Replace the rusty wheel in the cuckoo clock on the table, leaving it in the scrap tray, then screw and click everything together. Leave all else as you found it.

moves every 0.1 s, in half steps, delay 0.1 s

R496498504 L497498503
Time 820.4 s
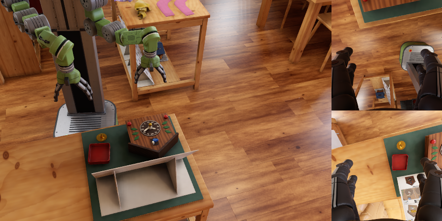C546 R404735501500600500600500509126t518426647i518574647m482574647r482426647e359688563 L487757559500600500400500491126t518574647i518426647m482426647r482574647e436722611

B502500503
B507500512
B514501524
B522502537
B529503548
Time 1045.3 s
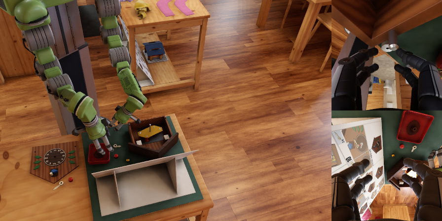C546 R443757454524597507471500596065t519459647i518540646m482540646r482460646e390728508 L441803520450585516469500405033t518525647i518476647m482476647r482524647e445742582

L500508503
hold
hold
hold
Lt500494500i500505500m500505500r500495500
hold
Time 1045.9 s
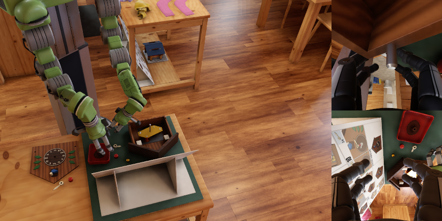C546 R443757454524597507471500596065t519459647i518540646m482540646r482460646e390728508 L441805520450585517469500405033t518525647i518476647m482476647r482524647e445742581

Lt500494500i500506500m500505500r500495500
Lt500494500i500506500m500505500r500495500
Lt500494500i500506500m500505500r500495500
Lt500494500i500506500m500505500r500495500
Lt500500499i500501499m500505500r500495500
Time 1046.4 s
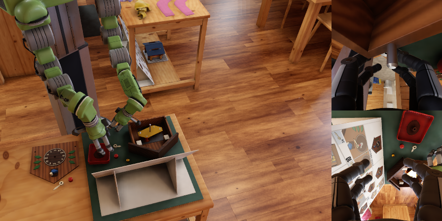C546 R443757454524597507471500596065t519459647i518540646m482540646r482460646e390728508 L441805520450585517469500405020t518516648i518480647m482483647r482517647e445742581

Lm500505500r500495500
Lm500505500r500495500
Lm500505500r500495500
Li500501500m500505500r500495500
Li500501500m500505500r500495500
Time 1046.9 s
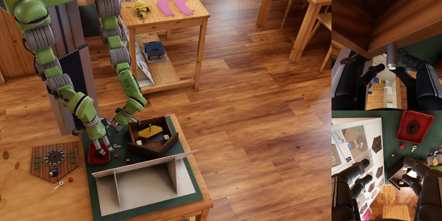C546 R443757454524597507471500596065t519459647i518540646m482540646r482460646e390728508 L441805520450585517469500405022t518517647i518480646m482490647r482510647e445742581

Lm500501500r500499500
Lt500493497i500511496m500509495r500491495
Lt500486494i500520492m500518489r500482489
Lt500482492i500526489m500524486r500476486
L500492503t500488495i500517494m500515492r500485492
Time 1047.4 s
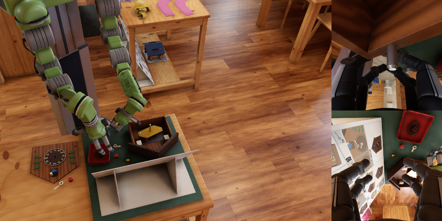C546 R443758454524597507471500596065t519459647i518540646m482540646r482460646e390728508 L441805520450585517469500405018t518516646i518482646m482495645r482505645e445742582

L500476503t500493498i500510497m500509496r500492496
L501452501
L503426500r500491496
L514410494500496500500t500491497i500512496m500510495r500489495
L531410485500492500500t500489496i500514495m500513494r500487494
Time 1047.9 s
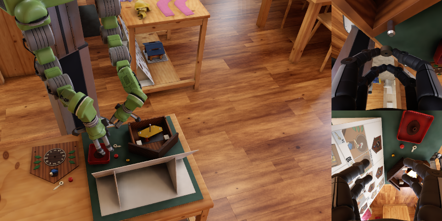C546 R443757454524597508471500596065t519459647i518540646m482540646r482460646e390728508 L442794520450585516469500405019t518516646i518482646m482495645r482506645e446735582

L556432473500486500500t500487495i500517494m500515492r500484492
L580466462500482500500t500490496i500514495m500513494r500487494
L591490456503478500500t500493497i500510497m500509496r500491496
L592498455500478500500t500492497i500512496m500510495r500490495
L581506461499480499500t500490496i500515495m500513494r500487494
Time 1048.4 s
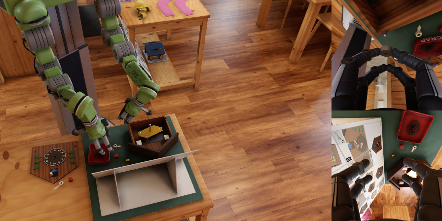C546 R443758453524597507471500596065t519459647i518540646m482540646r482460646e390728508 L460782510448585509484501401018t518516646i518481646m482494645r482506645e458728572

L564518470499484499500t500488495i500517493m500515492r500485492
L542526482499488499500t500486494i500520492m500518491r500482491
L521528492t500484493i500522491m500520489r500480489
L506522500t500483492i500524489m500522487r500478487
Lt500486494i500521492m500518490r500481490
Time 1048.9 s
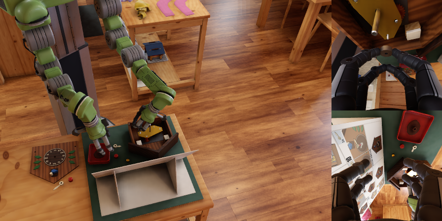C546 R443758454524597507471500596065t519459647i518540646m482540646r482460646e390728508 L472788504447585504494501400017t518515646i518482646m482495645r482505645e464729568

Lt500491497i500513496m500511495r500489495
Lt500493497i500510496m500508496r500492496
hold
Li500511496m500509496r500491496
hold
L499502501
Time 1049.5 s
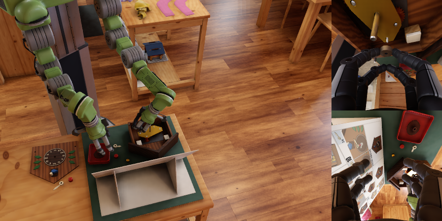C546 R443758454524597507471500596065t519459647i518540646m482540646r482460646e390728508 L472789504448585503494500400018t518516646i518481646m482494645r482506645e464730568

L500504500
L500506500
L500508500
L499510501
L500506503
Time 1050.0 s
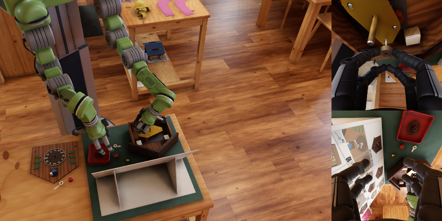C546 R443758454524597507471500596065t519459647i518540646m482540646r482460646e390728508 L472791504448585503494500400018t518516646i518481646m482494645r482506645e464731567

L499506504
L499504504
L500504503
L500502503
L500502503
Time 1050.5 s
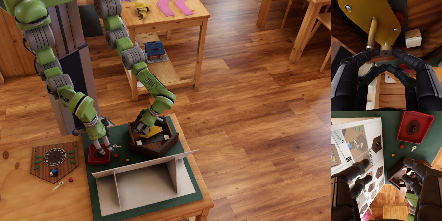C546 R443757454524597507471500596065t519459647i518540646m482540646r482460646e390728508 L472792504448585503494500400018t518516646i518481646m482494645r482506645e464731567

L500502503
L500504503
L499506504
L497508503
L499506501
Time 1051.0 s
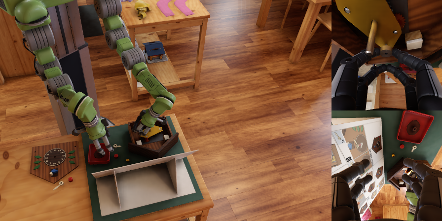C546 R443757454524597507471500596065t519459647i518540646m482540646r482460646e390728508 L472794504448585503494500400018t518516646i518481646m482494645r482506645e464732567

L500504503
hold
L500498503
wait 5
Rt500501500i500499500m500499500r500501500 Lt500493498i500511497
Rt500506500i500494500m500494500r500506500 Lt500497499i500505499m500504498r500496498
R500500503t500512500i500488500m500488500r500512500 L500500503t500501500i500500499m500499500r500501500
